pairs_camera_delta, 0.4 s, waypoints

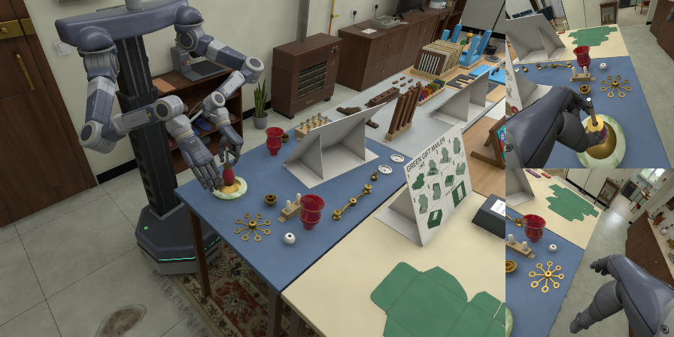R -141 19 1035, 11 72 69, 62 49 -61, 96, tips 15 -12 123, 21 106 124, 4 106 125, -13 107 122, -28 104 102. L -95 -29 1275, -20 95 24, -91 -27 33, 22, tips 15 -21 124, 14 -70 125, 6 -45 63, -10 -42 56, -22 -42 51. Base. Camera 917, 0 -78 -63

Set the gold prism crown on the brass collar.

R: position x=+60 y=+67 z=+52 rotation rx=+4.4 ry=+10.9 rz=+0.3 thumb thumb_x=+0 thumb_y=+0 thumb_z=+0 index index_x=+0 index_y=+0 index_z=+0 ring ring_x=+0 ring_y=+0 ring_z=+0 | L: position x=+48 y=-59 z=+13 rotation rx=+0.1 ry=+0.1 rz=+0.0 grip=+7 thumb thumb_x=+0 thumb_y=+4 thumb_z=+0 index index_x=+0 index_y=-7 index_z=+0 middle middle_x=+0 middle_y=+1 middle_z=+10 ring ring_x=+0 ring_y=+1 ring_z=+8 little little_x=+1 little_y=+2 little_z=+5 | base forward=-1 left=+0 turn_left=+0.0
